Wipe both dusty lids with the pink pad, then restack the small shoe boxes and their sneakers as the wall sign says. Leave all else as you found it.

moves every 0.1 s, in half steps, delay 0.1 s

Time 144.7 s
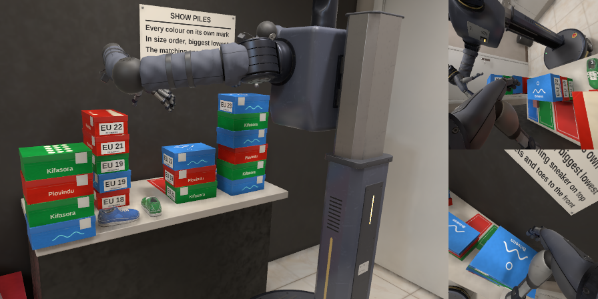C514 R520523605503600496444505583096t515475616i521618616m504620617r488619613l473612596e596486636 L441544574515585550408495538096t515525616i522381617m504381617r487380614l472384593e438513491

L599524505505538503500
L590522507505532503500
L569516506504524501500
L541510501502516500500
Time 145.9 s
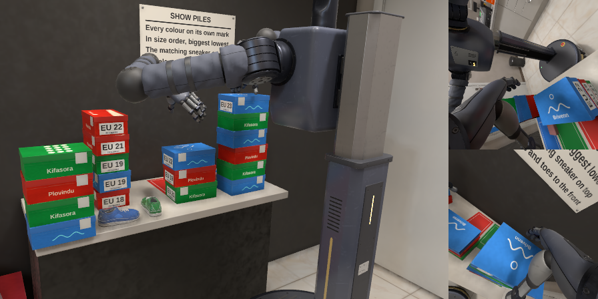C514 R520531605503600496444505583096t515478617i521616618m504616620r488616616l472602604e596487637 L466550575528584547423490564096t515525616i522381617m504381617r487380614l472384593e439518495

R500518500t501503501i500494503m500495503r500495503l500495503
Rt500502501m500496503r500495503
Rt500502502i500499501m500495503r500495503l500496502
Rt500504503i500503499m500495503r500495502
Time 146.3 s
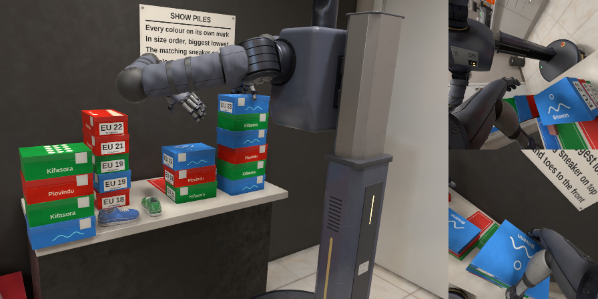C514 R520534605503600497444504583096t515482619i521611621m504611623r488611620l473599605e596488637 L466550575528584547423490564096t515525616i522381617m504381617r487380614l472384593e439518495

Rt500505503m500495502r500495501
Rt500505501i500498501m500499500r500499500l499505498
Rt500513503i500493503m500497500
Rt500519504i500490503m500495500
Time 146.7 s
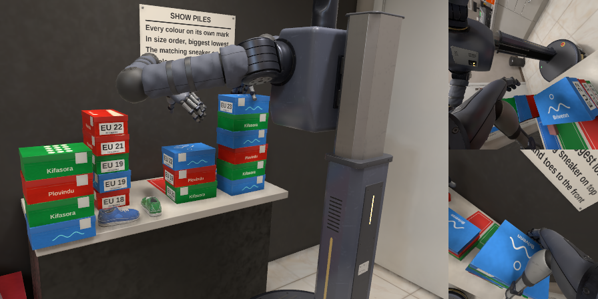C514 R520534605503600497444504583096t515483621i521612621m504609625r488609620l472600605e596488637 L466550575528584547423490564096t515525616i522381617m504381617r487380614l472384593e439518495

R500498502t500518504i500490503m500493501r500497501l500502499
R499486506496498499500i500489503m500491501r500496501l499500500
R498474527498490500500i500491503l500499501
R498466547500482500500r500496501
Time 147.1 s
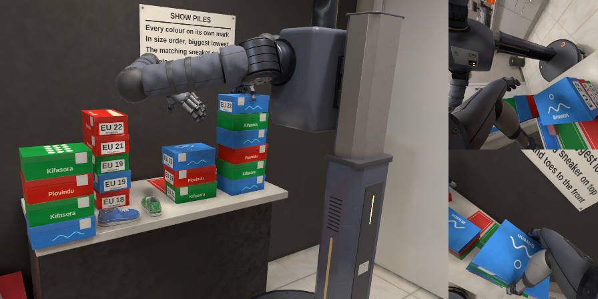C514 R520532606503600496442505582096t516487622i521609621m504609624r488609620l472601604e599488637 L466550575528584547423490564096t515525616i522381617m504381617r487380614l472384593e439518495

R498466568500474500500t499515503
R495470583498468500500
R497478591498466500500
R499484592500466502500e551508501
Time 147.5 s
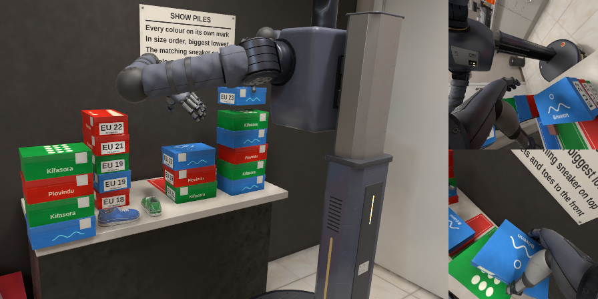C514 R519526622504600496427506568096t516487622i521610621m504608624r488608620l472600605e611490638 L466550575528584547423490564096t515525616i522381617m504381617r487380614l472384593e439518495

R506488593502466502500
R511492592502468500500t497514503
R522502593500470500500
R532514591500472502500
